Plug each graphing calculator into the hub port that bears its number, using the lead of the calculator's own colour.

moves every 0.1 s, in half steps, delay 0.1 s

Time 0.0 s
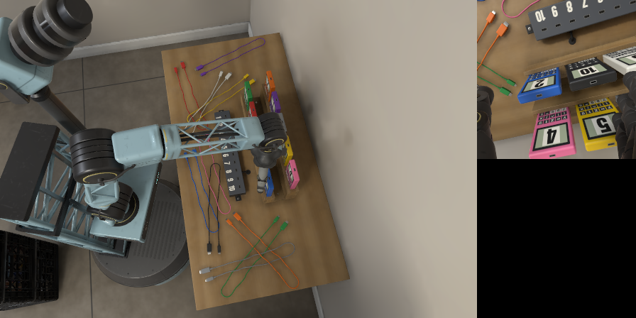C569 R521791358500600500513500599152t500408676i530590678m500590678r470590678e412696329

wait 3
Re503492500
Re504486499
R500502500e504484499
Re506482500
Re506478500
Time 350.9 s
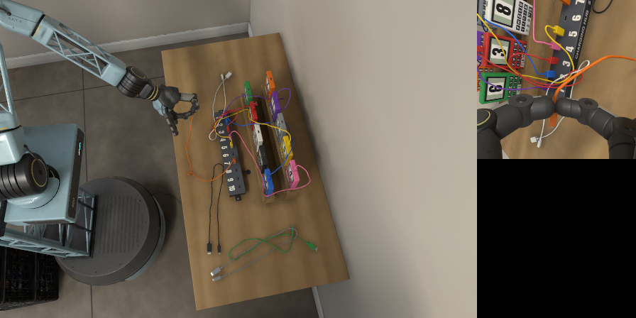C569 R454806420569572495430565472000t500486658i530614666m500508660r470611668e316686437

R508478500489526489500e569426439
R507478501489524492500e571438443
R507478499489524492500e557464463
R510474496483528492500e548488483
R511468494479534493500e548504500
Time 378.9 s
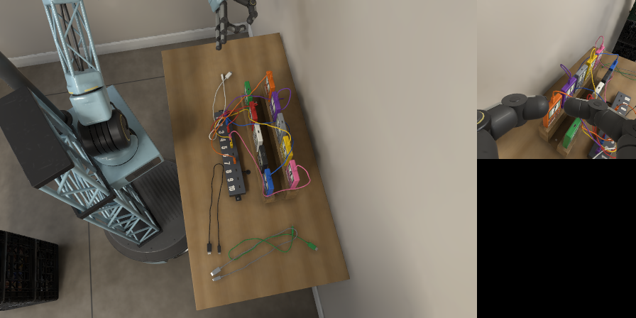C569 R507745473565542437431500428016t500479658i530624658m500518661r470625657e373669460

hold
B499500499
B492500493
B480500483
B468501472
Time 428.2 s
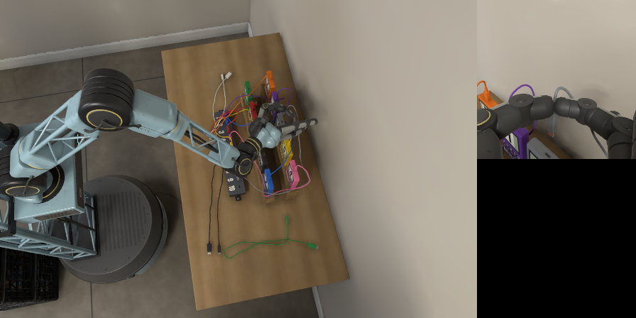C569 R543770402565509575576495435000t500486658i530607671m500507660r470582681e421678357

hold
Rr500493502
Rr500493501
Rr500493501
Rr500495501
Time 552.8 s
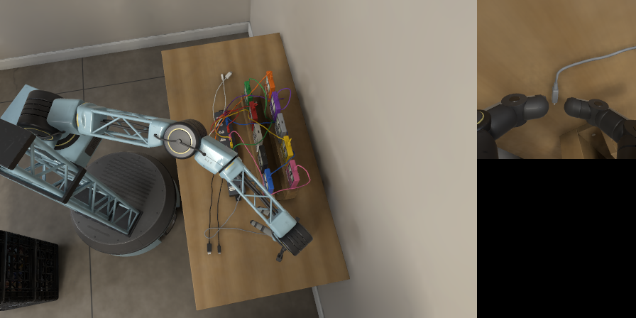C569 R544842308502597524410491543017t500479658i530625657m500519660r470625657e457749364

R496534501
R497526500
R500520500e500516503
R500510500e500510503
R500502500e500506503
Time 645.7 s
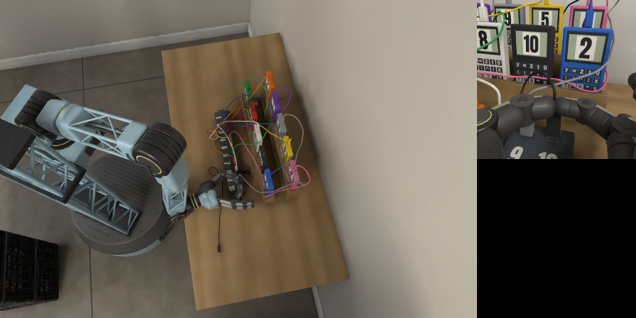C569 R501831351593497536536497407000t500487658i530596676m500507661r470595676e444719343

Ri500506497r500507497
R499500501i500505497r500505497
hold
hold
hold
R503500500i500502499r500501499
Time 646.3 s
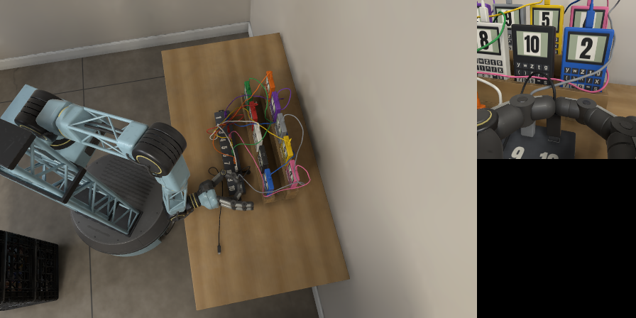C569 R501831352593497536536497407000t500487658i530603672m500507661r470603672e445719343

R503502500
R500504500
hold
R500504500
R500504500t500504498i500498501m500494496r500498502
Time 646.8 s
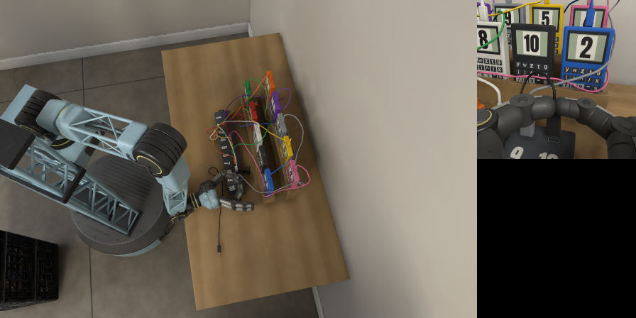C569 R501831352593497536536497407000t500487658i530605671m500507661r470604671e445719343

Ri500495503m500493496r500496503
Rt500505497i500493504m500492495r500494503
Ri500493504m500491495r500494503
Rt500507496i500496502m500489493
R496504501t500509495i500497501m500487491r500497502
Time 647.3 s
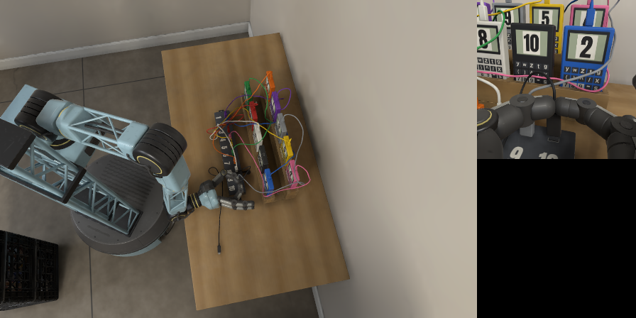C569 R501831352593497536536497407000t500487658i530599675m500506661r470599674e445720343

R494506503m500486491
R494512503r500498501
R496520501i500499501
R496526501
R496530499
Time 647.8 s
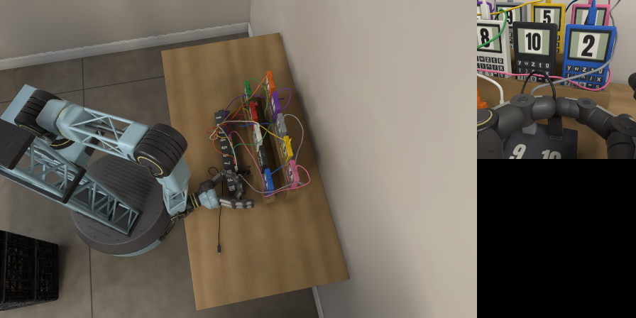C569 R501832352593497536536497407000t500487658i530595676m500507661r470595676e445721343

R497532497
R499534499
R499534501
R499532501
R500520503
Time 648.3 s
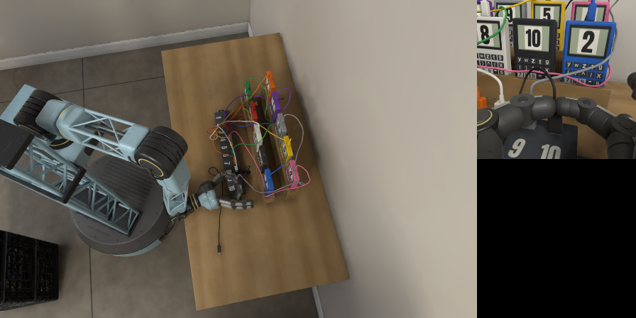C569 R500834352593496536536497407000t500487658i530595677m500507661r470595676e446723343

R500510503
R500508503
hold
hold
R500510500
R501512499
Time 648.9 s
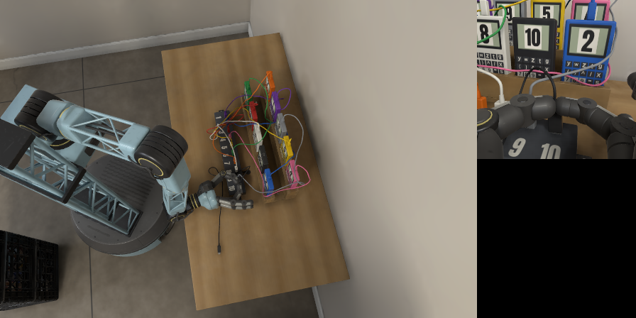C569 R500834352593497536536497407000t500487658i530595677m500507661r470595676e445722343

R501518499
R501524499
R501530499
R501534499
R501536499
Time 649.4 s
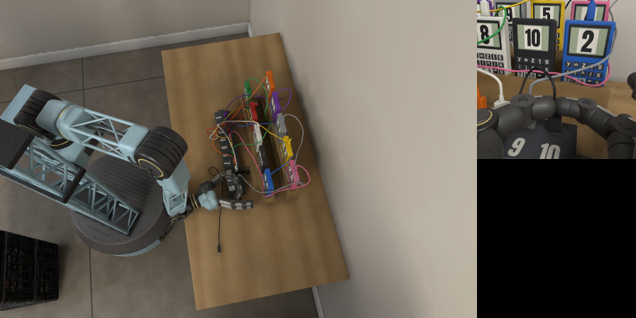C569 R500834352593496537536497407000t500487658i530595677m500507661r470595676e446723342

R503532500
R503522500
R504510501
R504508501
hold
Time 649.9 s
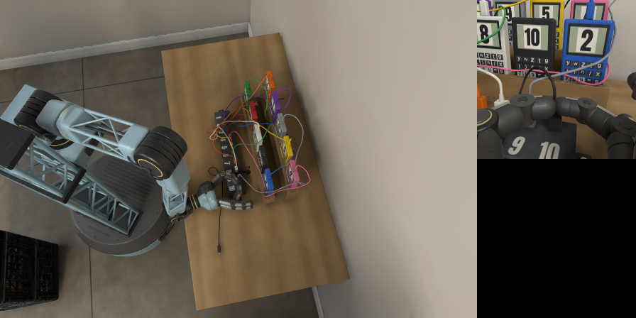C569 R500834351593497536536498407000t500487658i530595677m500507661r470595676e445722342

hold
R501504501t500508495i500503498m500487491r500502499
R501500501t500502497i500514492m500497495r500514492
Rt500495499i500522487m500507498r500517491
R500498500t500492500i500521487m500511499r500521486
R493500496t500491501i500515489m500512501r500518487
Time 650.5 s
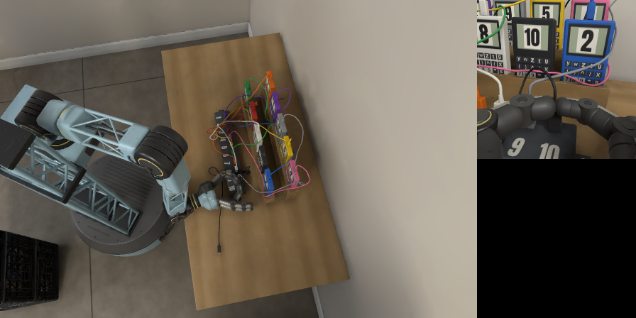C569 R500834352593497536536497407000t500487657i530607670m500509659r470606670e445722343

R484500493t500494501i500510492m500507501r500513490
R470498487t500498500
R462494484
R467490484m500499500
R479488487
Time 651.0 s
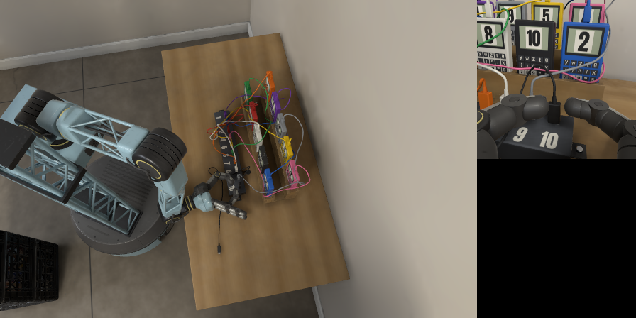C569 R495833349593497536536497407017t500479658i530625657m500519660r470625657e444721340

R490492493
hold
hold
R510506507499506504500
R518510513496510510500
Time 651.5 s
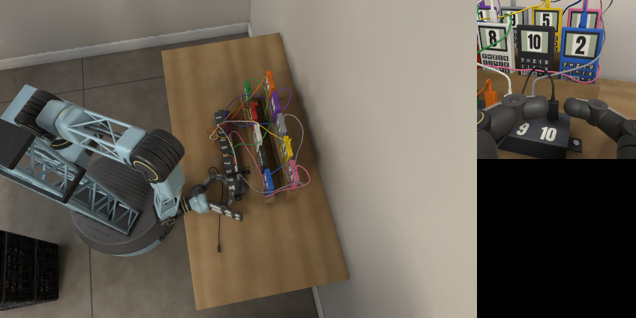C569 R492831348593497536536497407016t500479658i530625657m500518660r470625657e443720339

R527508516496508507500
R530502513
R527502510
R520500508
R511500503
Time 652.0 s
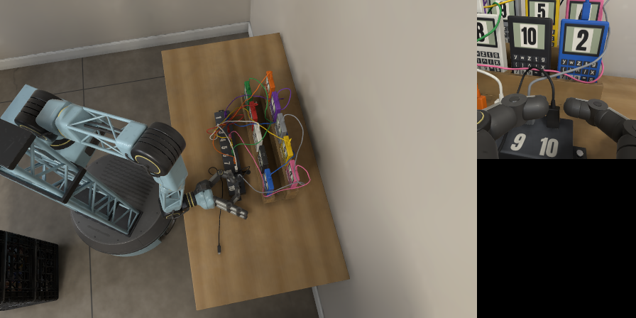C569 R499833351595502531531497405016t500479658i530625657m500518660r470625657e444718343

R506500500499500501500
hold
hold
R500500500
hold
Rt500502500m500498500
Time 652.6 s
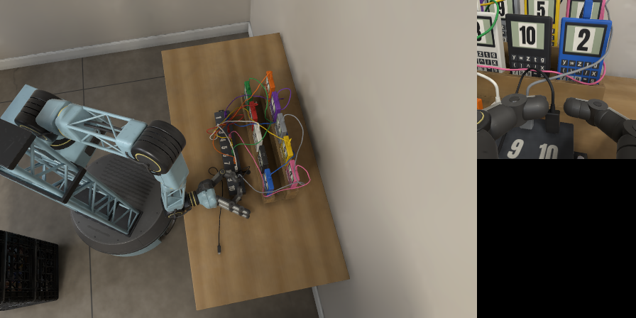C569 R500833351595503531531496405016t500479658i530625657m500518660r470625657e444717344

Rt500505500m500495500
Rm500495500
Rt500504500m500495500
Rt500504500m500495500
Rm500495500
Rt500504500m500495500
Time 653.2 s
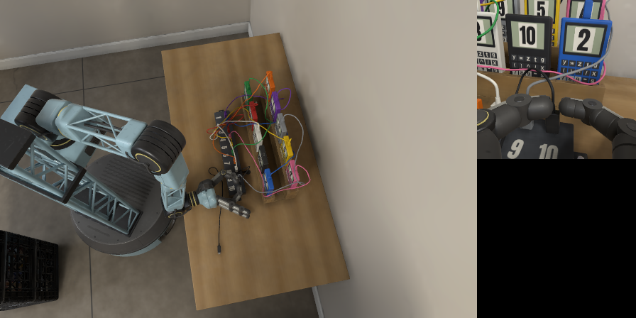C569 R500833351595503531531496405004t500484658i530625657m500512660r470625657e444717344

Rt500504500
Rt500505500
Rt500500499m500499499
R500502500t500502498i500498501m500494497r500498502
R500508500t500505496i500494505m500489494r500494505
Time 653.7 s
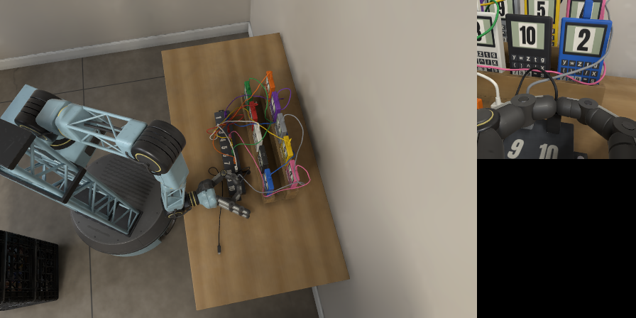C569 R500833351595503531531496405000t500488659i530625657m500508661r470625657e444717344

R499514501t500508495i500493506m500487492r500491508
R499518501i500492506m500486492r500492506
R499520499i500492506m500486491r500492506
R499526499i500492506r500492506
R499532501i500492505r500492505
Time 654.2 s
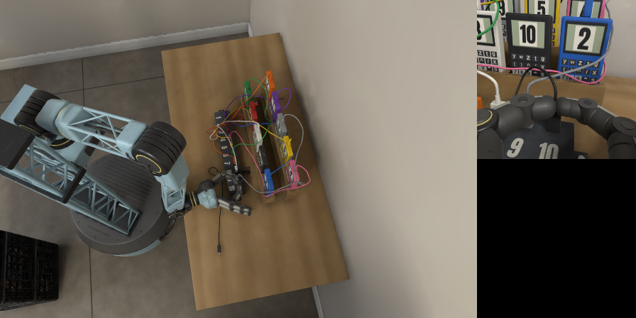C569 R500834351595502532532496405000t500487658i530614665m500508660r470614665e445719344

Ri500492505r500492505
Ri500492505r500494504
R500522500i500492505r500493504
R500510500
R501502501r500498501
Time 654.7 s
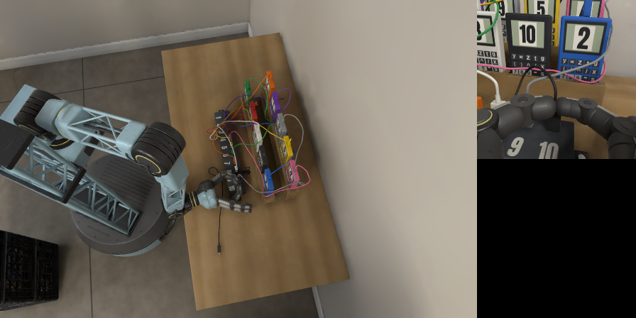C569 R500834351595502532532497405000t500487658i530601674m500508660r470602673e444718344

R501496501r500498501
hold
hold
hold
hold
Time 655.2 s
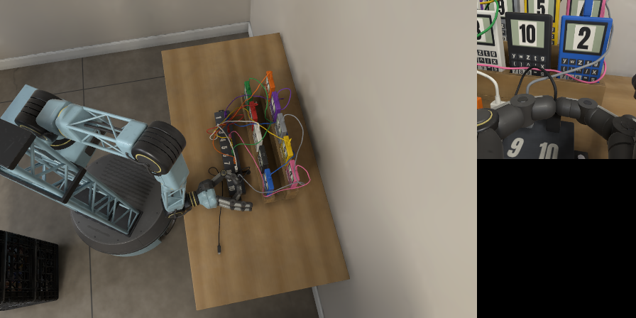C569 R500834351595503531532496405000t500488658i530599675m500508660r470599675e444718344

R500496500
R499494501
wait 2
R500496500
hold
Rr500499500
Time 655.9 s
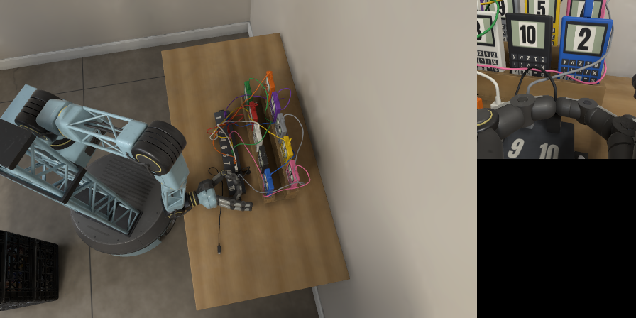C569 R500833351595503531532496405000t500488658i530599675m500507660r470599675e444718344

Rt500504496i500506496m500492494r500506497
R497498500t500497499i500514491m500503498r500515491
Rt500492500i500523484m500510500r500516490
R496500499t500492501m500512501r500519485
R492502497i500512490m500509501r500511491
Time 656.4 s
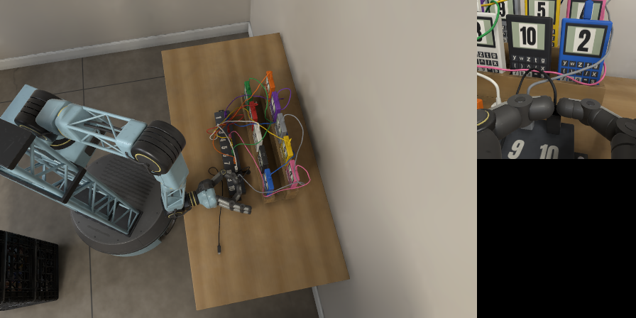C569 R500833351595502531531496405006t500483658i530617663m500513659r470613666e444717344

R484500496t500497500m500504500r500509493
R470498490m500501500
R460492486i500501499
R467476482500506506500
R482460482497512511500e480436523
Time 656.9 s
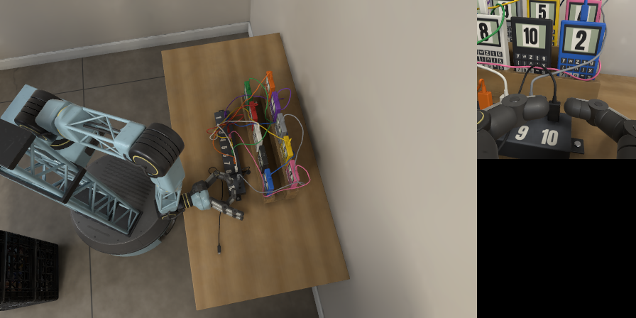C569 R493832348595504531531496405016t500479658i530625657m500519660r470625657e443717342

R490458484494522520500e486416565
R493462484493534527500e482402589
R494462486494540528500e466392585
R492466486497542531500e452390576
R494470486499544533500
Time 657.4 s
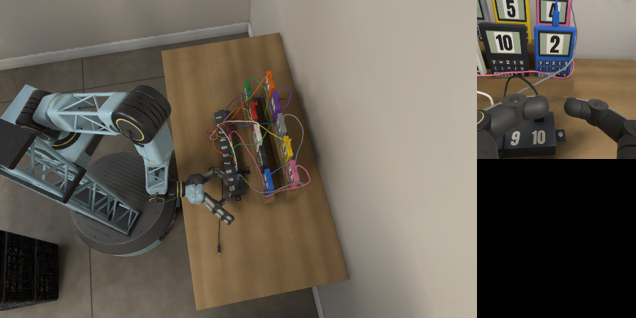C569 R491821343597524504505497400016t500479658i530625657m500519660r470625657e437694357

R496474487500546534500
R496476487504544535500
R496478487507544535500
R497478483508542534500
R499480484511540534500
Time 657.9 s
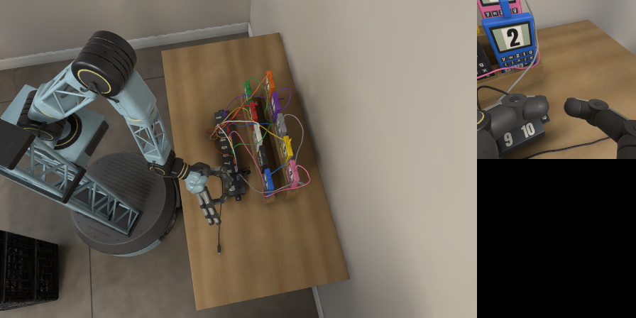C569 R489815338580552470466497406016t500479658i530625657m500519660r470625657e421669376

R500482483514538534500
R501484484514534531500
R500486483516530530500
R500486483517528528500
R501486482520522528500
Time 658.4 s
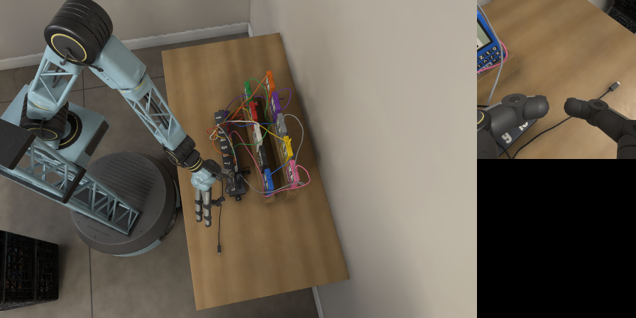C569 R487812333551575459440497420016t500479658i530625657m500519660r470625657e408657390

R501488482520518528500
R501488476523514528500
R503488475525508531500e534532537
R499488467528502534500
R499490465528492537500
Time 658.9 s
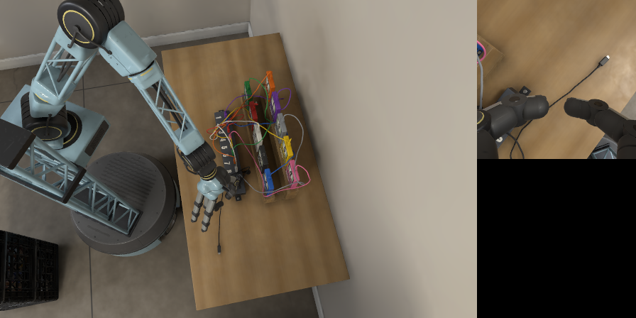C569 R487809328524593473431497428016t500479658i530625657m500519660r470625657e412661404

R497492460528480537500
R497494458527466538500
R496496456524452538500
R496502459517438534500
R494504460510430524500
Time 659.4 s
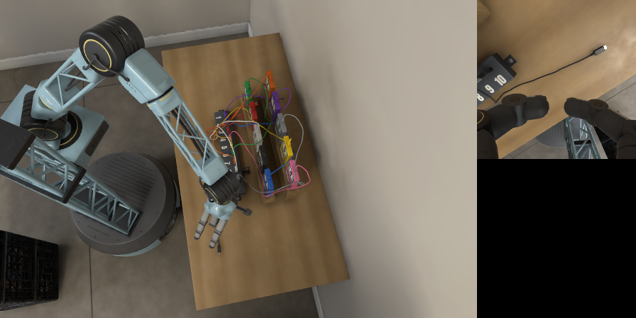C569 R485807318494600497457495410016t500479658i530625657m500519660r470625657e423670390

R493506467504426513500
R492508469500424506500
R492510472499424501500
R493512473499424499500
R493512473500424497500
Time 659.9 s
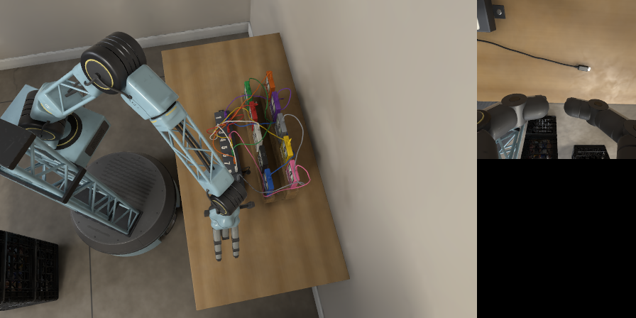C569 R483809309488599492527495404016t500479658i530625657m500519660r470625657e424672380

R493516473501424499500
R493522476500424500500
R494526477499424499500
R493532479500424497500
R494542477500424497500
